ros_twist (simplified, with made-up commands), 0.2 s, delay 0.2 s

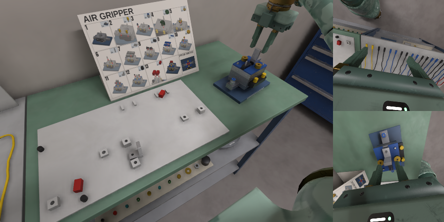R 485 -590 1034, 2 1 -100, -99 -11 -2, 36. L 268 410 1123, 0 0 -100, 0 100 0, 110. Base. Head -29 49. Camera 156 -38 1318, 58 -32 -75, -48 -88 0

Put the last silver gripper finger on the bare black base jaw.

right_twist: {linear: {x: -0.042, y: 0.224, z: -0.028}, angular: {x: -0.01, y: 0.00, z: -0.12}}
right_gripper: {position: 0.036}
left_twist: {linear: {x: 0.000, y: 0.000, z: 0.000}, angular: {x: 0.00, y: 0.00, z: 0.00}}
left_gripper: {position: 0.110}
cmd_vel: {linear: {x: 0.000, y: 0.000}, angular: {z: 0.00}}
head: {pan: 0.00, tilt: 0.00}
